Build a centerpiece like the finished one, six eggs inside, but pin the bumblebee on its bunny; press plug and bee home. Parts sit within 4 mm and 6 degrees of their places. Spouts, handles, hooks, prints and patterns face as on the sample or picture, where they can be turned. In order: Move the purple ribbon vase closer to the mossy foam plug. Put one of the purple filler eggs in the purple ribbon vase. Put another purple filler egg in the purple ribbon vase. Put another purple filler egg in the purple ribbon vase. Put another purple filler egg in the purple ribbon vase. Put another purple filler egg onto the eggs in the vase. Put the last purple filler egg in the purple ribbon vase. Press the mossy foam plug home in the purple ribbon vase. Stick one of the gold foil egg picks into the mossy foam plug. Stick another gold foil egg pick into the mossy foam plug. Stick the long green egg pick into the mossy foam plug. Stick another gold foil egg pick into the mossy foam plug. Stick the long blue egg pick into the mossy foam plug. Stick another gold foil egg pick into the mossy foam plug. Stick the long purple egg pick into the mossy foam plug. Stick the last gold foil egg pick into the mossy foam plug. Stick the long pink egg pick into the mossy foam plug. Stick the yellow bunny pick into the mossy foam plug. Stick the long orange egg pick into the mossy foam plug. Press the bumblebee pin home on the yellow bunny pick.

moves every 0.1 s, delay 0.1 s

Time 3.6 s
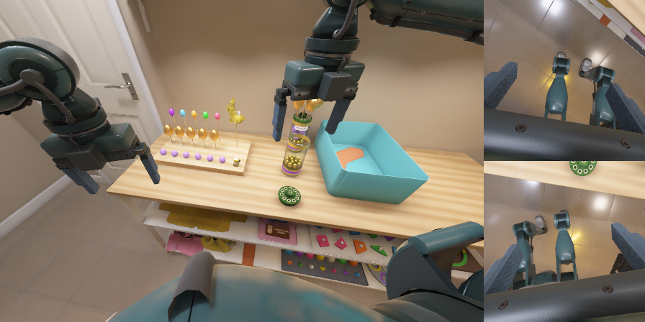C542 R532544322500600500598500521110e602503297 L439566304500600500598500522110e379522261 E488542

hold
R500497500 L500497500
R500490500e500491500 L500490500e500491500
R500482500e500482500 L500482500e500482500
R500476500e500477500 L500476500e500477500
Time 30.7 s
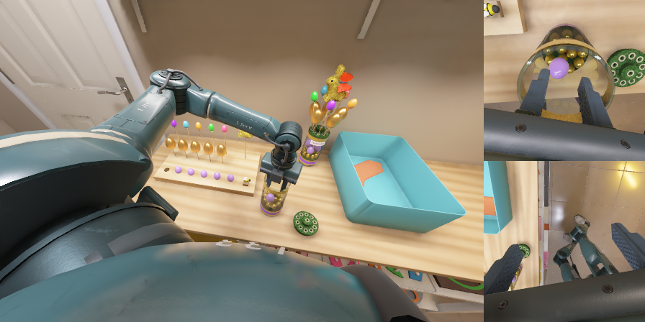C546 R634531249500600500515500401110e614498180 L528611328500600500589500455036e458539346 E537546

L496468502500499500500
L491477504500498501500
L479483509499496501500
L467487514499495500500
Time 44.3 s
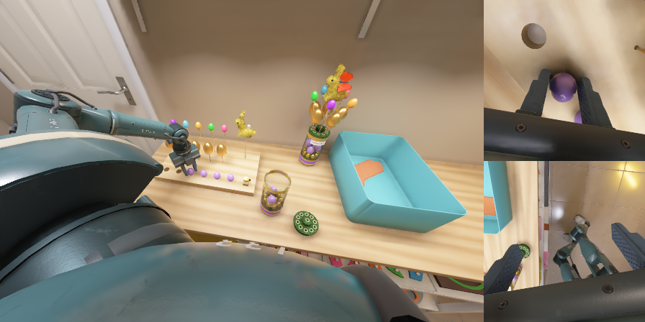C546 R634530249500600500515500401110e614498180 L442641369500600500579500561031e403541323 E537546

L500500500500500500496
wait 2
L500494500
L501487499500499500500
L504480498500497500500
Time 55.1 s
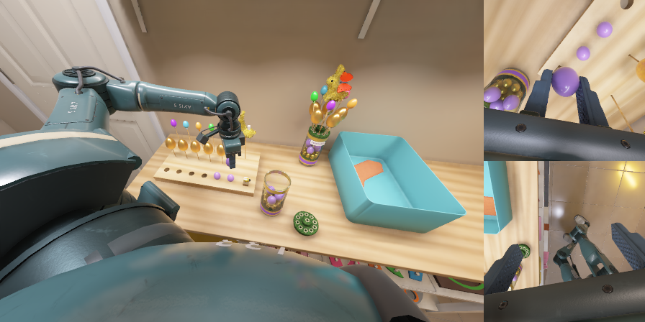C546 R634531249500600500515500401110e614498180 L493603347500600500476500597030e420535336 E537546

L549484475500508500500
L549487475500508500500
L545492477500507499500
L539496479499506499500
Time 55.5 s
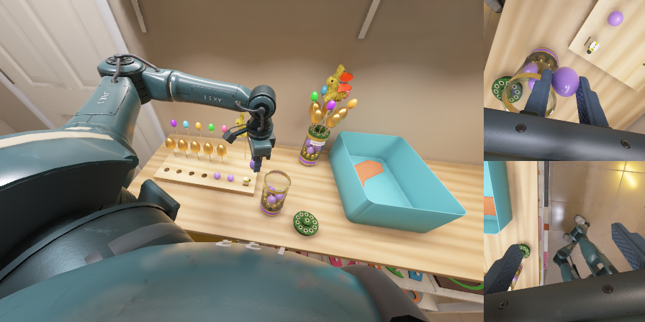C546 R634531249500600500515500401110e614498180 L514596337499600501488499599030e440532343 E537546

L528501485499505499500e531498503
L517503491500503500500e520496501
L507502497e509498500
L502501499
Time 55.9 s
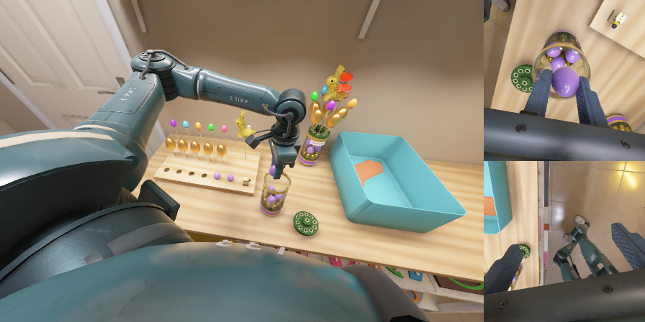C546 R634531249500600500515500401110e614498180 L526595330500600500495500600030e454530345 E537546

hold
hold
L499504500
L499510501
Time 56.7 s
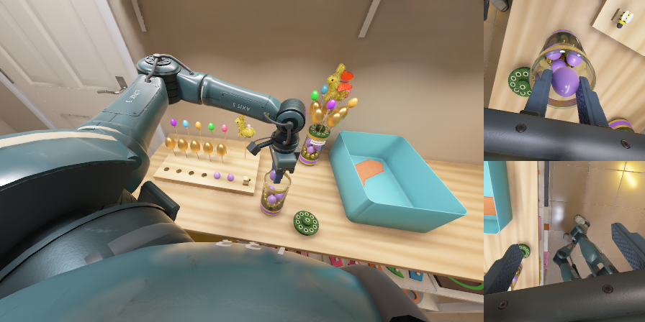C546 R634530249500600500515500401110e614497180 L527602330499600500495500600030e455533346 E537546

L500532501
L500529500500500499510
L500521500500500499506
L500513500
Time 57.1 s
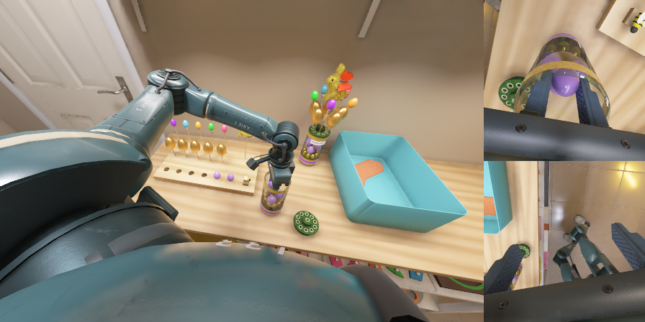C546 R634530249500600500515500401110e614497180 L527616330500600500495500600031e457540346 E537546

L500506500
hold
hold
hold
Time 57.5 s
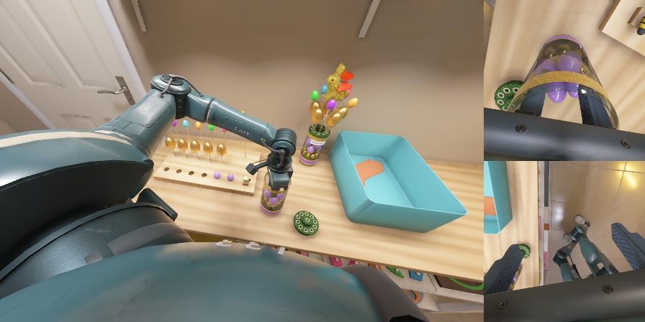C546 R634530249500600500515500401110e614497180 L527620330500600500495500600036e457542346 E537546

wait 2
L500494500
L500487500
L500475500
L500466500e497481501
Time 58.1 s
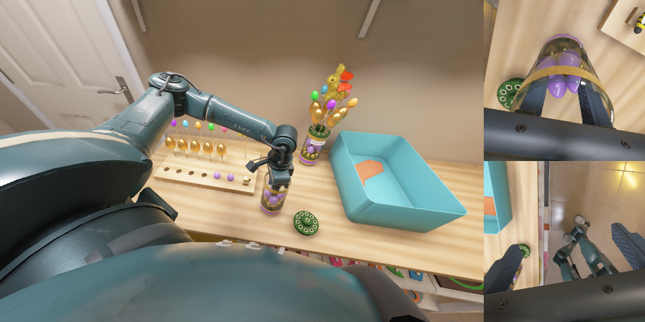C546 R634530249500600500515500401110e614497180 L527616330500600500495500600036e457541346 E537546

L500464500
L499468500500501500507
L496476502500504501500
L492481505500507501500
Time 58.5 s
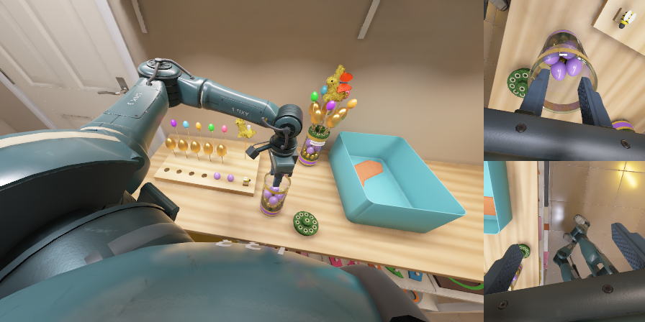C546 R634531249500600500515500401110e614498180 L526602330501600500496500600041e455534346 E537546

L484485510500511500500
L475486516500514500500
L467494520500516500500
L463504523500517500500
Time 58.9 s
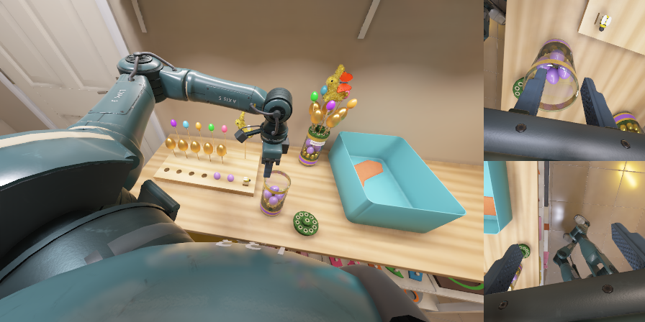C546 R634531249500600500515500401110e614498180 L518596335500600500514500599043e446532345 E537546

L461515524500518501500
L460523524499519501500
L461529523500518500500
L462532523500518500500e471508488
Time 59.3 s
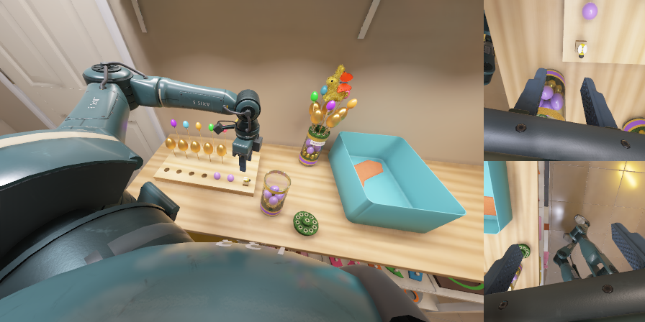C546 R634531249500600500515500401110e614498180 L501603345500600500540500592043e430535340 E537546

L464532522500519501500e478506489
L466531521500519501500e480507489
L467530520500519500500e482505490
L468527519500518500500e484504490
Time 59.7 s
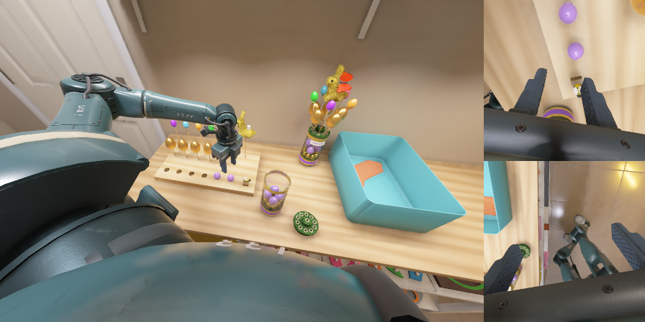C546 R634531249500600500515500401110e614498180 L486617354500600500563500577043e419538335 E537546

L470525517501515500500
L474524515500512500500
L481519511500507500500
L489512507500503500500
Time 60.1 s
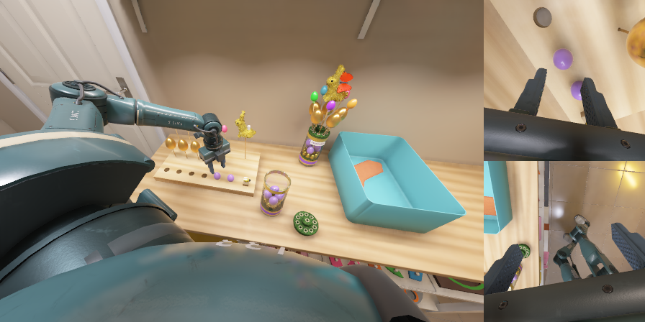C546 R634531249500600500515500401110e614498180 L474628361500600500578500563043e414540332 E537546

L495506503
hold
hold
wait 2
L501505500
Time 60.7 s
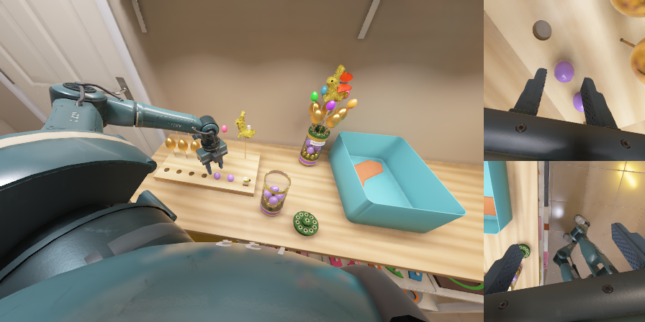C546 R634531249500600500515500401110e614498180 L472630363500600500579500562043e413541331 E537546

L501512500
L500519500
L499523500
L500520500
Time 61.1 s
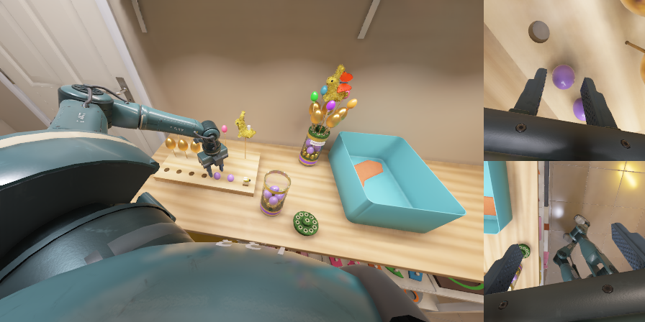C546 R634531249500600500515500401110e614498180 L472636363500600500579500562043e415542332 E537546

L500514500501501500500
L500507500
L500502500500500500500
hold
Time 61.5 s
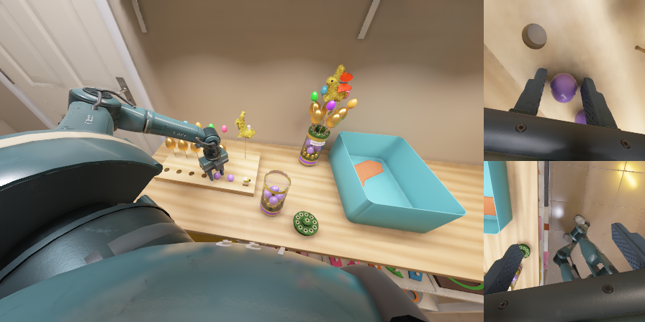C546 R634531249500600500515500401110e614498180 L472641363500600500579500561043e417545334 E537546

L500500500500500500485
hold
hold
hold
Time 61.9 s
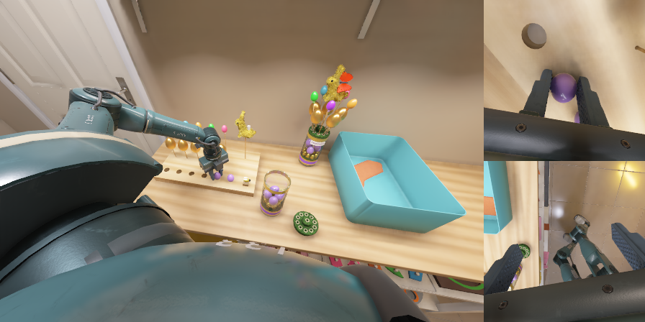C546 R634531249500600500515500401110e614498180 L472641363500600500579500561031e417545334 E537546

L500500500500500500496
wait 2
L500494500
L500488499
L503481498
L508475496
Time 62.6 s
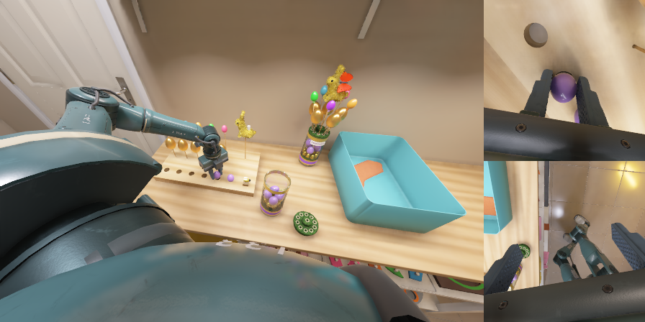C546 R634531249500600500515500401110e614498180 L472639362500600500579500561030e416544333 E537546

L517470491
L526468486500501500500e505492504
L532467482e511489508
L535467479499502500500e514491509
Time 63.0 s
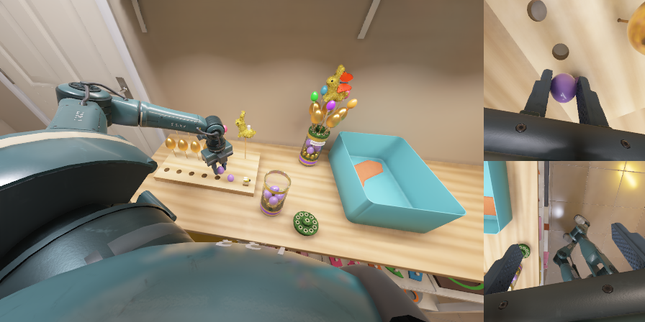C546 R634531249500600500515500401110e614498180 L479626359500600501580499561030e416541333 E537546

L536467479e519493511
L536467479500501500500
L536467479500501500500
L536467478500502500500
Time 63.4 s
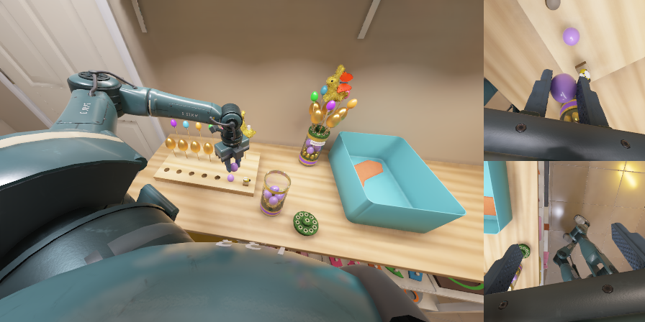C546 R634531249500600500515500401110e614498180 L494612350500600500581500559030e423537337 E537546

L537469477499502500500
L538472477499502500500
L540478476500502500500e540486510
L542485474500502500500
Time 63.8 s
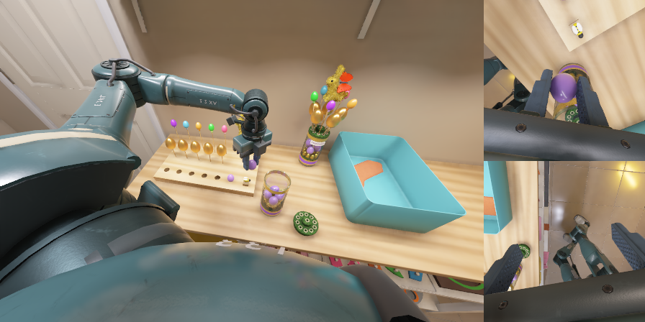C546 R634531249500600500515500401110e614498180 L510599340500600500582500557030e436533342 E537546

L539493476
L534500479500501499500
L524504486500501499500
L514504492
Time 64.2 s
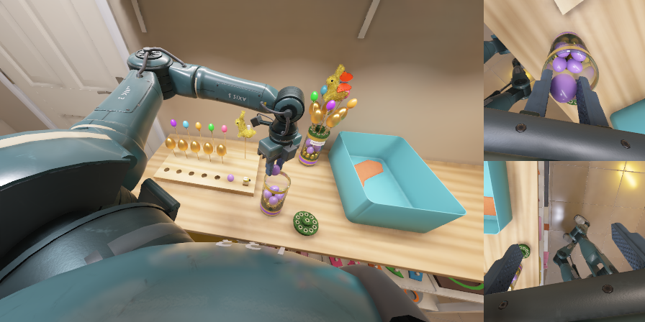C546 R634531249500600500515500401110e614498180 L526595330499600500584500555030e454530345 E537546

L506503496
hold
L500500500
hold
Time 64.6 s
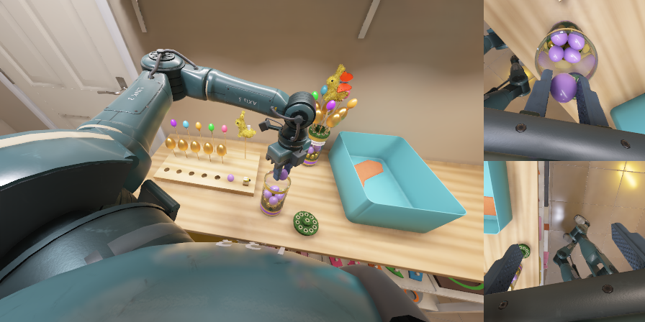C546 R634531249500600500515500401110e614498180 L530596328500600500584500554030e458530345 E537546

L500501500
L500505501
L499512501
L500524501
L500533501
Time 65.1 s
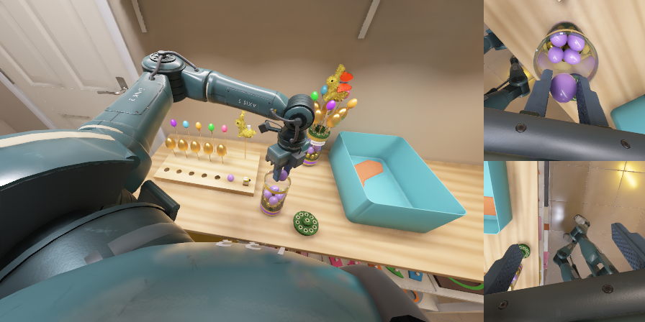C546 R634531249500600500515500401110e614498180 L530598328500600500584500554030e458532346 E537546

L500537500
L499536500500500500510
L499527500500500500506
L500517500
